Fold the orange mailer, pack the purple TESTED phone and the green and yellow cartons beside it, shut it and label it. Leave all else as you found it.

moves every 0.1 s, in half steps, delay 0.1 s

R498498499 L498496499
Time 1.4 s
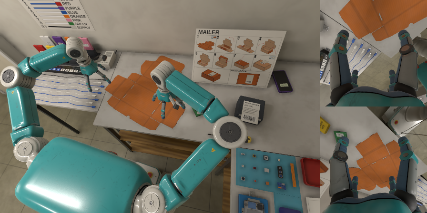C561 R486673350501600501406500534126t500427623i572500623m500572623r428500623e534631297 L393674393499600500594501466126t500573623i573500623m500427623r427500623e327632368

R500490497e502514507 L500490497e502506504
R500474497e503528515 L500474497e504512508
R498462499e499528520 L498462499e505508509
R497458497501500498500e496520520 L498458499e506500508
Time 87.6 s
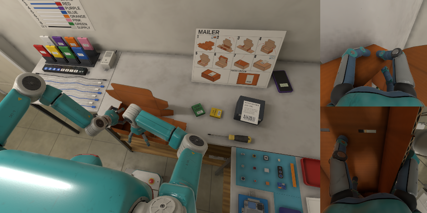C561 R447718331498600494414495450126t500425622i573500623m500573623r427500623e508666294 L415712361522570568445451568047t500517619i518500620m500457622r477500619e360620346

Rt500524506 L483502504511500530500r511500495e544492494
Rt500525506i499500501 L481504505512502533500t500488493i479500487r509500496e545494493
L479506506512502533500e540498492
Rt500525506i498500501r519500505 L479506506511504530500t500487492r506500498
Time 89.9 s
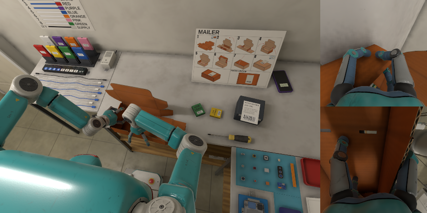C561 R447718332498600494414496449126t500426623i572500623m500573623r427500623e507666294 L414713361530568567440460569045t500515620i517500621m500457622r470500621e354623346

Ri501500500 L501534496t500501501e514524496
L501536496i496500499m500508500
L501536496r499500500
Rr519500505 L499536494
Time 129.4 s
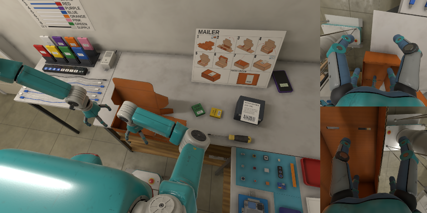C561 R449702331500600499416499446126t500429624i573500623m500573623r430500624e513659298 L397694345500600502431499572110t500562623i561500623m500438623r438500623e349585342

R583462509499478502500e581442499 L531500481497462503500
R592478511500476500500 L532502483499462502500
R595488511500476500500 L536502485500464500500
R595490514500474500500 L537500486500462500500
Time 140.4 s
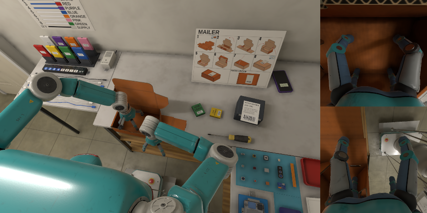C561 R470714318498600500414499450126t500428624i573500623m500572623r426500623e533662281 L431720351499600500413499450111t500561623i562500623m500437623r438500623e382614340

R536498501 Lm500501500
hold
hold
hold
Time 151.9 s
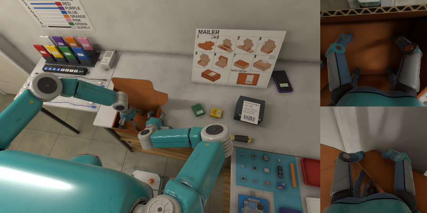C561 R469710351512563577423554467053t500468623i532500623m500535624r469500624e528649296 L431720352499600500414500449110t500561623i564500623m500438623r437500623e382615340

R496522499t500505500i495500500m500494500r506500500
Rt500505500i495500500m500493499r506500500
Rt500505500i495500500m500492499r506500500
Rt500505500i495500500r506500500
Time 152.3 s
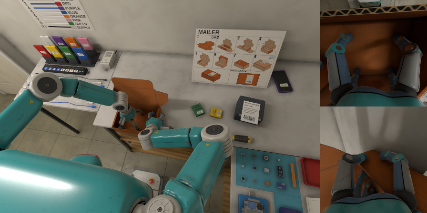C561 R469710351512563577423554467046t500474623i526500623m500534624r476500624e528649296 L431720352499600500414500449110t500561623i564500623m500438623r437500623e382615340

Rt500505500i495500500r506500500
Rt500505500i495500500m500492499r506500500
Rt500505500i495500500m500492499r506500500
Rt500505500i494500500r506500500
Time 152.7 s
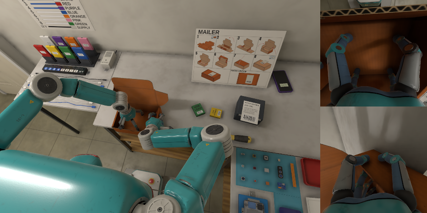C561 R469710351512563577423554467040t500480623i521500623m500533625r481500624e528649296 L431720352499600500414500449110t500561623i564500623m500438623r437500623e382615340

Rt500500499i494500500m500491499r501500499
Ri499500500
Rt500499499
Ri500500499m500490498
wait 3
Rm500493498
Rt500509496i486500493m500481493r514500493
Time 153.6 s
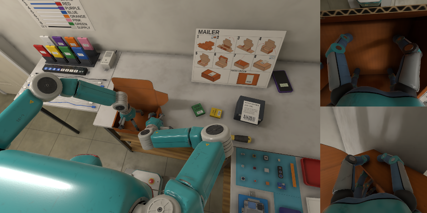C561 R469710351511563577423554467040t500479623i520500624m500532625r481500624e528649296 L431720352499600500414500449110t500561623i564500623m500438623r437500623e382615340

Rt500517491i474500485m500468485r526500485
Rt500523486i466500476m500460477r533500476
Rr532500477
Ri468500477
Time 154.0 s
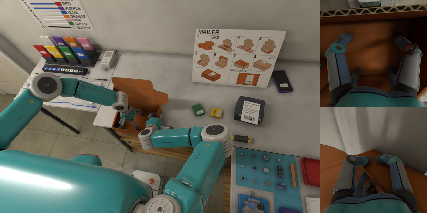C561 R469710351511563577422554468027t500483621i517500622m500524622r485500622e528649296 L431720352499600500414500449110t500561623i564500623m500438623r437500623e382615340

Rt500519488i469500478m500468481
Rm500478486r528500479
R491520498t500515490i473500480m500483490r525500481
hold
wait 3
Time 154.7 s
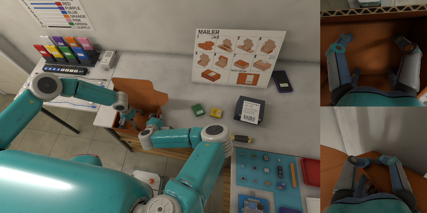C561 R469710351513562577423555468012t500487620i514500621m500512617r489500620e528649296 L431720352499600500414500449110t500561623i564500623m500438623r437500623e382615340

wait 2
R493520499508506496500
R494518498509506495500
R494516498508506494500e476518504
R496514499508506494500
R497510500509506492500
R498508499508506491500
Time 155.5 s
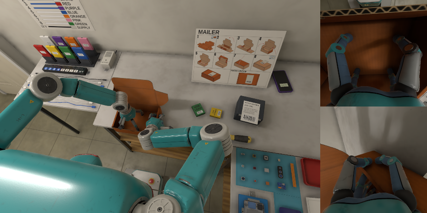C561 R469710351513562577424557468012t500487620i514500621m500512617r489500620e527648297 L431720352499600500414500449110t500561623i564500623m500438623r437500623e382614340

R498506499
hold
R500506500508508494500
hold
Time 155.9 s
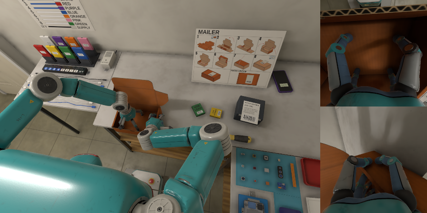C561 R469710350515562577425558468012t500487620i513500621m500513617r489500620e527648297 L431720352499600500414500449110t500561623i564500623m500438623r437500623e382614340

hold
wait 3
R502508501508506491500t500514491i475500482m500484490r523500483
R504510501t500513493i477500484m500486492r521500485
R506516499506506489500t500512493i478500485m500487493r520500486
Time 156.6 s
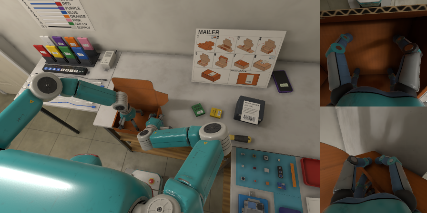C561 R469710350515561577426559468013t500486620i513500621m500513617r490500620e527648297 L431720352499600500414500449110t500561623i564500623m500438623r437500623e382614340

R508520499506508489500i479500486
R508524499t500512493m500488494r519500487
R510530498t500511494i480500487
R510532498m500489494r518500488
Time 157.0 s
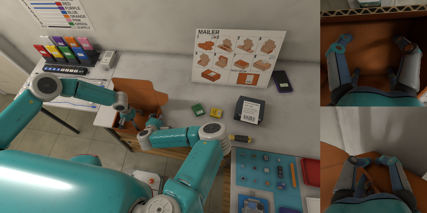C561 R469710350515561577427560467013t500486620i513500621m500513618r489500620e527648297 L431720352499600500414500449110t500561623i564500623m500438623r437500623e382615340

hold
R510534498
hold
hold
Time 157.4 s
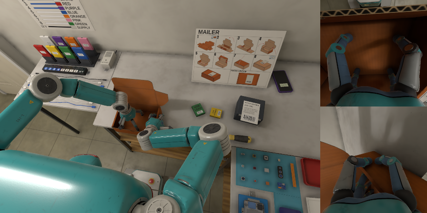C561 R469710350515561577427560467014t500486620i513500621m500513618r489500620e527648297 L431720352499600500414500449110t500561623i564500623m500438623r437500623e382615340

Rt500505498i490500495m500494498r510500495
Rt500499500i499500500m500499500r501500500
Rt500499500i502500500m500501500r499500500
Rt500498500m500502500r498500500
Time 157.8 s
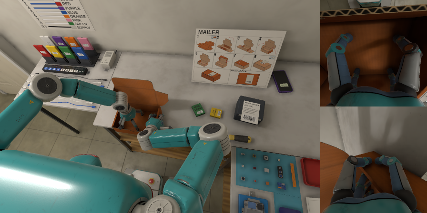C561 R470710350516562577427560467017t500485620i513500621m500515619r487500621e527648297 L431720352499600500414500449110t500561623i564500623m500438623r437500623e382615340

Ri502500500r500500499
hold
Rm500498499
Rr503500499
Rt500501500m500497499r504500498
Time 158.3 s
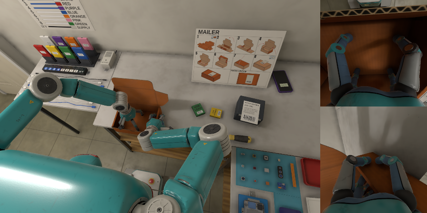C561 R470711350516561577427560467020t500484620i515500621m500518619r484500621e527649297 L431720352499600500414500449110t500561623i564500623m500438623r437500623e382615340

R504526501
Rm500496499r505500498
R504526501506508492500
Rr506500498
Rm500496498
Rm500495498
Rr506500498
Rr507500497
Rm500494498
hold
R506520499t500491501i511500501m500504501r495500499
R504514501t500480502i521500502m500519503r481500500
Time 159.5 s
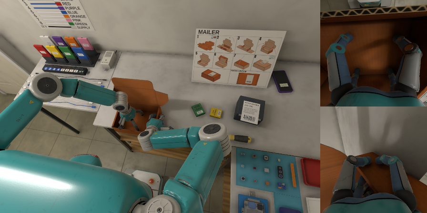C561 R470711350515561577427560467019t500484621i515500621m500517619r485500621e527648297 L431720352499600500414500449110t500561623i564500623m500438623r437500623e382615340

R506504502t500473502i529500502m500534503r467500500
R502490504505508497500t500473501i528500501m500543501r460500499
R498482506497506500500m500527501r476500501
R496480505482504506500t500490500i511500500m500508500r490500501
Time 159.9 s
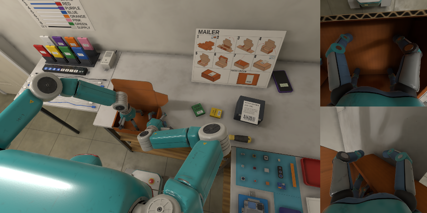C561 R471710350519561577427561469082t500456623i543500623m500551623r453500622e527648298 L431720352499600500414500449110t500561623i564500623m500438623r437500623e382614340

R496482505471504513500i505500500m500496501
R497486503467504515500r502500501
R497488500466502513500
R497486500467502512500m500498500
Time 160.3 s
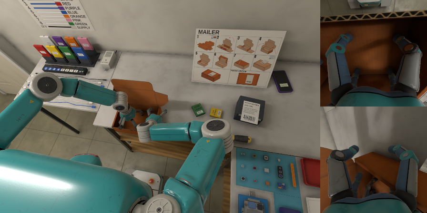C561 R470707350514577562422547459089t500450623i550500623m500552623r449500623e529642299 L431720352499600500414500449110t500561623i564500623m500438623r437500623e382614340

R500480500465502510500
R500478497465502510500
R501474496464500509500
R505472494465498508500
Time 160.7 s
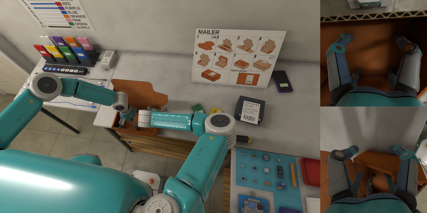C561 R470703348508592539418529450088t500449623i550500623m500551623r449500623e530635301 L431720352499600500414500449110t500561623i564500623m500438623r437500623e382614340

R514470493467494509500
R525470492468486510500
R536468491474480510500
R547470490481474510500
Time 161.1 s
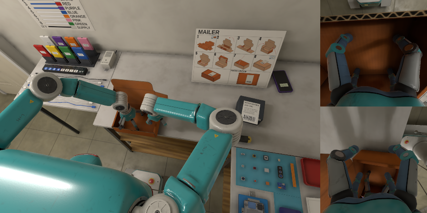C561 R473697346500599517421510439088t500449623i550500623m500551623r449500623e535628300 L431720352499600500414500449110t500561623i564500623m500438623r437500623e382614340

R553472492485470511500
R557476497490468512500
R556484507494466511500
R554492519496464507500
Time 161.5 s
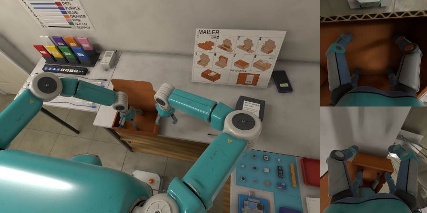C561 R485691344489599506437498423088t500449623i550500623m500551623r449500623e544624293 L431720352499600500414500449110t500561623i564500623m500438623r437500623e382614340

R551498529499464507500
R549504541503464505500
R545508543505466504500
R538508539506470502500
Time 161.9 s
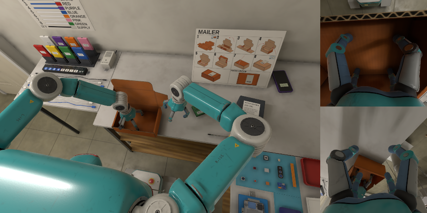C561 R496691351483599502460495409088t500449623i550500623m500551623r449500623e545624292 L431720352499600500414500449110t500561623i564500623m500438623r437500623e382614340

R533508535506474502500
R532508537506476502500
R508508535506482502500
R465504530e471504528
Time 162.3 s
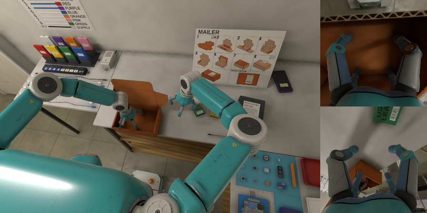C561 R503693359481598503478498402088t500449623i550500623m500551623r449500623e543626294 L431720352499600500414500449110t500561623i564500623m500438623r437500623e382614340

R445500522500498500500e469498531
R458498507
R476500485500504500500
R485496464500510500500
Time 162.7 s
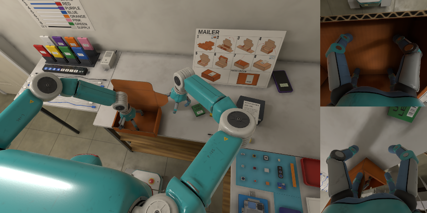C561 R493694361480598503480499402088t500449623i550500623m500551623r449500623e539626297 L431720352499600500414500449110t500561623i564500623m500438623r437500623e382614340

R484498448500518500500
R474502440500526500500
R463504444499532502500
R453502453497534500500r498500500
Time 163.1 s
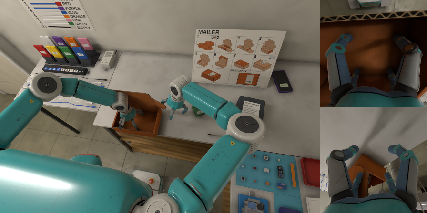C561 R489694350482598507464500407088t500449623i550500623m500551623r451500623e544625292 L431720352499600500414500449110t500561623i564500623m500438623r437500623e382614340

R448498472497532500500 L491528492
R444494490499526502500r497500500
R444494505500522500500r495500500
R445494517500524500500
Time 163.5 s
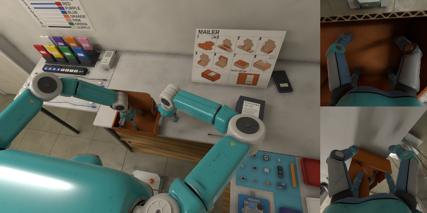C561 R479693345483598510443499418088t500449623i550500623m500551623r453500623e541627295 L431720352499600500414500449110t500561623i564500623m500438623r437500623e382614340

R453496526500524500500r494500500
R463498532500524500500r494500499
R475500534500518500500r494500499
R488500534
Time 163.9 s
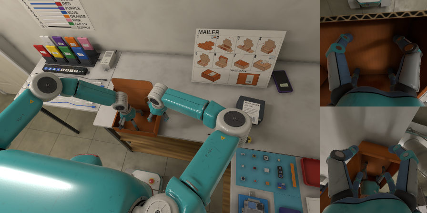C561 R470693350485598513429499429088t500449623i550500623m500551623r450500624e534629301 L431720352499600500414500449110t500561623i564500623m500438623r437500623e382614340

R497500532
R501502524
R502500517
R501500508
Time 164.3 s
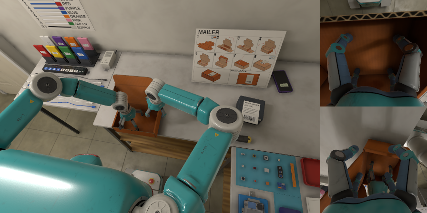C561 R469693356485598513428499430088t500449623i550500623m500551623r449500623e531629303 L431720352499600500414500449110t500561623i564500623m500438623r437500623e382614340

hold
hold
R503498490500498500500
R508498465500492500500e523490485
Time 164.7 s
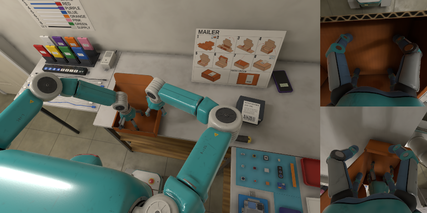C561 R469693356485598514429499430088t500449623i550500623m500551623r449500623e532629302 L431720352499600500414500449110t500561623i564500623m500438623r437500623e382614340

R520498454498486499500
R536496460498478499500r499500500
R549498473500476500500
R554498488499482502500r501500500
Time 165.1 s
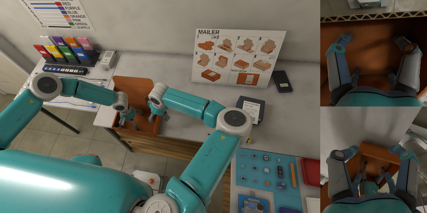C561 R475693347484598512438499421088t500449623i550500623m500551623r446500623e540626296 L431720352499600500414500449110t500561623i564500623m500438623r437500623e382614340

R556500495499486502500r502500500
R557500497500486500500r503500500
R545498498500490500500
R521498499
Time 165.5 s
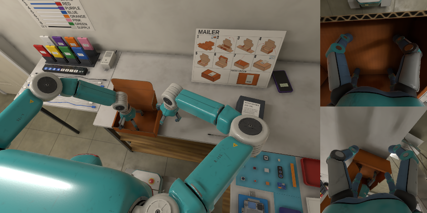C561 R487693345483598510447499415088t500449623i550500623m500551623r448500623e547624290 L431720352499600500414500449110t500561623i564500623m500438623r437500623e382614340

R504500501
hold
hold
hold
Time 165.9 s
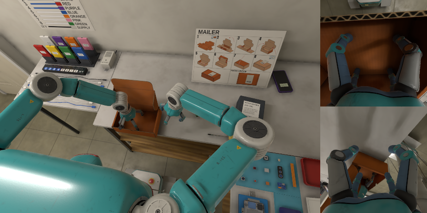C561 R488693345482598510448499415088t500449623i550500623m500551623r449500623e547624289 L431720352499600500414500449110t500561623i564500623m500438623r437500623e382614340

R505492497498508499500 L494518495496496502500
R512482489496518499500 L498506496497490500500
R518474484494528501500 L505496497501492496500r509500501
R521470478494534501500 L517488496505496491500t500498500i495500501m500507501
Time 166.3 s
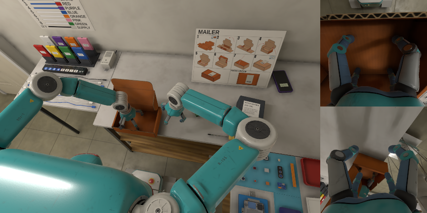C561 R491690343484598509438497422088t500449623i550500623m500551623r449500623e549622287 L431719352501600500416501446102t500558624i558500624m500443624r440500624e382614340

R523468475494536501500 L532482495509498486500m500503500r505500500
R523468475494538501500 L544480494511500483500t500505499i505500499m500494499r495500499
R522470477494536501500 L546484494512500482500t500505499e523478488
R515474481494528501500 L538490495511500483500m500493499e526484488
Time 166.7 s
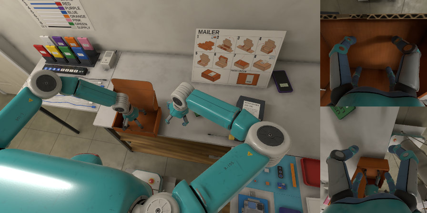C561 R496683339486599510419494442088t500449623i550500623m500551623r449500623e553618282 L440716351512599508417515446105t500560623i559500624m500442624r441500624e385609339

R506486489497514500500 L518494497505500491500e516492493
Li501500499e504498498
L500498500
hold
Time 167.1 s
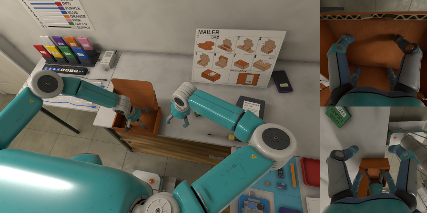C561 R497682337486599509415493448088t500449623i550500623m500551623r449500623e554617281 L443716351516598510418519446110t500562623i561500623m500439623r439500623e387608338

hold
R505490494500510500500 L511494499504500495500
R512480489497520500500 L524492499508500491500
R517474486496528499500 L533492498510498488500e515498491
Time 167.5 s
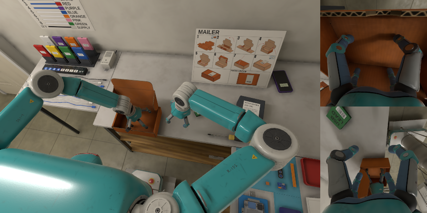C561 R498680336487599509412493454088t500449623i550500623m500551623r449500623e555616279 L446715351519597513418523447110t500562623i561500623m500438623r439500623e389607337

R518470484496532499500 L538492498510498485500e515502491
R513468487499536502500 L535492498510500485500e509506495
R509470489502536501500 L531490500507500488500
R505474491502536501500 L523494503505498491500
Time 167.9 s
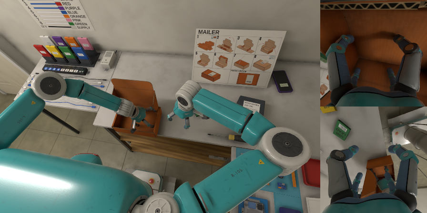C561 R501674334489599512403492478088t500449623i550500623m500551623r449500623e557612276 L454714351529594519422535448110t500562623i561500623m500438623r439500623e391608336

R502474494502536501500 L520498511504496495500e501514498
R498474496503536503500 L516498516501496498500e497524503
R498474496504536501500 L516498518501494498500e500520500
R498472496504536501500 L517498524501492498500e503518497
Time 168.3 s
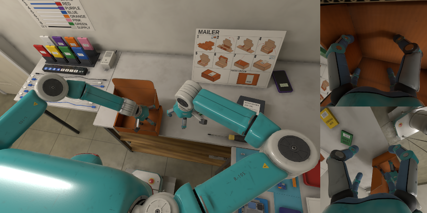C561 R501669333492598517401491506088t500449623i550500623m500551623r449500623e558609274 L457714355530593522424537446110t500562623i561500623m500438623r439500623e391612336

R497472497506536502500 L520496527500490500500r499500500e509524495
R497474497506536502500 L520496529500490500500e509528495
R497476497505536504500 L520498529500490500500e512528492
R495476496505534504500 L521498528500490500500
